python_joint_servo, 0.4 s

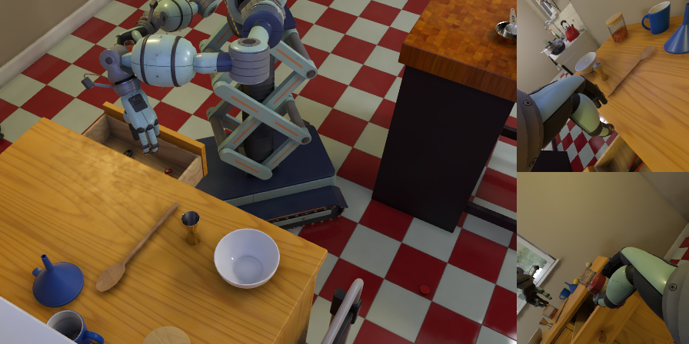R joints 9 22 -37 124 -141 24 -104, 441 63 925, 0 100 -1, 100 0 5, 36, tips 15 21 124, 21 72 125, 4 72 126, -13 72 122. L joints 138 67 -135 97 -101 112 -49, 458 541 1017, 3 1 -100, 38 -92 1, 44, tips 15 -17 125, 24 -76 126, 6 -76 126, -10 -40 66. Torso joints 326. Camera 441 1560 2081, -17 -62 -77, -96 27 0
right.servo_j([0.165, 0.393, -0.640, 2.165, -2.464, 0.423, -1.822])
right.gripper.move(0.036)
right.move_thumb(0.015, 0.021, 0.124)
right.move_index(0.021, 0.072, 0.125)
right.move_middle(0.004, 0.072, 0.126)
right.move_ring(-0.013, 0.072, 0.122)
left.servo_j([2.408, 1.162, -2.355, 1.699, -1.763, 1.961, -0.851])
left.gripper.move(0.044)
left.move_thumb(0.015, -0.017, 0.125)
left.move_index(0.024, -0.076, 0.126)
left.move_middle(0.006, -0.076, 0.126)
left.move_ring(-0.010, -0.040, 0.066)
torso.move(0.326)

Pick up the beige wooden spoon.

right.servo_j([0.129, 0.618, -0.594, 2.248, -2.321, 0.317, -1.812])
right.gripper.move(0.021)
right.move_thumb(0.015, 0.045, 0.118)
right.move_index(0.021, 0.061, 0.123)
right.move_middle(0.004, 0.063, 0.123)
right.move_ring(-0.012, 0.066, 0.120)
left.servo_j([2.258, 1.154, -2.321, 1.352, -1.857, 1.849, -0.968])
left.gripper.move(0.038)
left.move_thumb(0.015, -0.019, 0.125)
left.move_index(0.024, -0.074, 0.125)
left.move_middle(0.006, -0.074, 0.125)
left.move_ring(-0.009, -0.040, 0.066)
